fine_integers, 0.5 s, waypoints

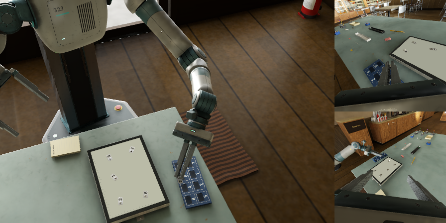R 509 -314 276, 67 47 -58, 44 -87 -20, 128. L 814 35 57, 47 -69 -56, -83 -56 0, 6. Camera 1358 -358 1116, -57 36 -74, 53 85 0
50896,-31371,27605,-24477,-4502,-11719,12800,81384,3450,5655,21566,-11403,11496,573

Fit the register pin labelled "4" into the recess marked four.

50876,-31385,27613,-24474,-4515,-11731,12800,83481,4331,3045,21290,-11824,11346,688
